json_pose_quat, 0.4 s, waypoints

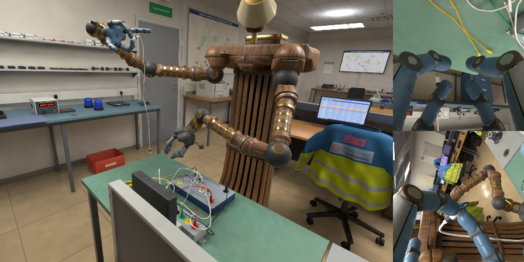R 666 -294 768, -25 95 -19, -40 -28 -88, 4, tips 0 -11 163, 116 0 176, 0 12 163, -116 0 177. L 529 -161 183, 33 -48 -81, 26 87 -41, 37, tips 0 29 179, 29 0 179, 0 -28 179, -28 0 179. Base. Camera 1219 665 661, -70 -65 -30, -69 72 5
{"right": {"position": [0.666, -0.294, 0.768], "rotation": [0.595, -0.766, 0.081, 0.227], "gripper": 0.004, "thumb": [0.000, -0.011, 0.163], "index": [0.116, 0.000, 0.176], "middle": [0.000, 0.012, 0.163], "ring": [-0.116, 0.000, 0.177]}, "left": {"position": [0.529, -0.161, 0.183], "rotation": [0.197, 0.089, 0.947, -0.237], "gripper": 0.037, "thumb": [0.000, 0.029, 0.179], "index": [0.029, 0.000, 0.179], "middle": [0.000, -0.028, 0.179], "ring": [-0.028, 0.000, 0.179]}, "base": [0.000, 0.000, 0.000]}

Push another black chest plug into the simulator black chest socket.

{"right": {"gripper": 0.000, "thumb": [0.000, 0.003, 0.150], "middle": [0.000, -0.011, 0.142]}, "left": {"gripper": 0.038, "middle": [0.000, -0.029, 0.179], "ring": [-0.029, 0.000, 0.179]}}
